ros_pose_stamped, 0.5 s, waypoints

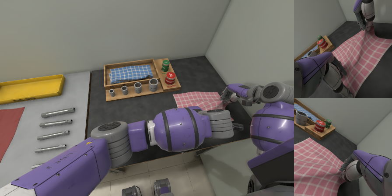R 364 -449 62, 1 0 -100, 100 -9 1, 0, tips 15 44 123, 21 57 127, 3 56 126, -13 55 122. L 294 -257 35, -12 1 -99, -98 14 12, 44, tips 15 5 125, 21 -55 125, 4 -55 125, -13 -55 121. Base. Head -11 56. Camera 130 -14 557, 55 -11 -83, -20 -98 0
right_pose: {position: {x: 0.3637, y: -0.4488, z: 0.0624}, orientation: {x: 0.737, y: 0.676, z: 0.003, w: 0.000}}
right_gripper: {position: 0.0000}
right_thumb: {thumb_x: 0.0152, thumb_y: 0.0440, thumb_z: 0.1232}
right_index: {index_x: 0.0215, index_y: 0.0573, index_z: 0.1266}
right_middle: {middle_x: 0.0034, middle_y: 0.0555, middle_z: 0.1260}
right_ring: {ring_x: -0.0126, ring_y: 0.0549, ring_z: 0.1219}
left_pose: {position: {x: 0.2940, y: -0.2574, z: 0.0347}, orientation: {x: 0.654, y: -0.754, z: -0.044, w: 0.040}}
left_gripper: {position: 0.0443}
left_thumb: {thumb_x: 0.0152, thumb_y: 0.0047, thumb_z: 0.1248}
left_index: {index_x: 0.0213, index_y: -0.0546, index_z: 0.1253}
left_middle: {middle_x: 0.0036, middle_y: -0.0545, middle_z: 0.1250}
left_ring: {ring_x: -0.0129, ring_y: -0.0547, ring_z: 0.1215}
base: {forward: 0.0000, left: 0.0000, turn_left: 0.000}
head: {pan: -0.200, tilt: 0.980}

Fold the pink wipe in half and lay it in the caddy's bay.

right_pose: {position: {x: 0.3639, y: -0.4487, z: 0.0616}, orientation: {x: 0.737, y: 0.676, z: 0.003, w: 0.000}}
right_thumb: {thumb_x: 0.0166, thumb_y: 0.0474, thumb_z: 0.1222}
right_index: {index_x: 0.0211, index_y: 0.0544, index_z: 0.1257}
right_middle: {middle_x: 0.0035, middle_y: 0.0545, middle_z: 0.1256}
left_pose: {position: {x: 0.3754, y: -0.2710, z: 0.0371}, orientation: {x: 0.617, y: -0.787, z: 0.000, w: -0.003}}
left_gripper: {position: 0.0440}
left_thumb: {thumb_x: 0.0153, thumb_y: 0.0046, thumb_z: 0.1248}
left_index: {index_x: 0.0208, index_y: -0.0536, index_z: 0.1253}
left_middle: {middle_x: 0.0036, middle_y: -0.0547, middle_z: 0.1251}
base: {forward: 0.0003, left: 0.0000, turn_left: 0.001}
